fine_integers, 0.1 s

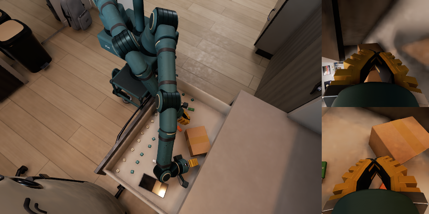R 255 489 75, -7 83 -55, 89 30 34, 0. L 438 635 64, -70 59 -40, 29 -29 -91, 0. Camera 639 516 974, -37 -20 -90, -54 84 4
25507,48924,7456,-11981,-20346,-10419,0,43792,63531,6424,-18597,-8285,5848,0

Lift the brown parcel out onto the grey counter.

24615,49942,6316,-11987,-20337,-10447,12,42747,64677,5981,-18617,-8204,5798,0
